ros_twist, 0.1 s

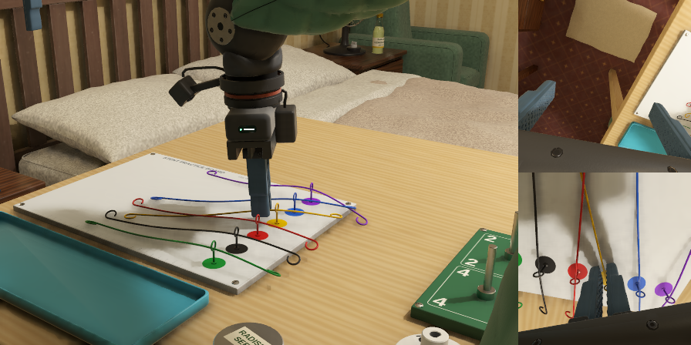R 729 72 33, 2 -6 -100, 95 30 0, 7. L 781 494 214, 0 0 -100, 0 -100 0, 110. Camera 108 -215 329, 85 39 -35, 42 -91 0

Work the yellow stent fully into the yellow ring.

right_twist: {linear: {x: -0.003, y: -0.008, z: 0.061}, angular: {x: 0.00, y: 0.00, z: 0.00}}
right_gripper: {position: 0.008}
left_twist: {linear: {x: 0.004, y: 0.002, z: -0.004}, angular: {x: 0.00, y: 0.00, z: 0.00}}
left_gripper: {position: 0.110}
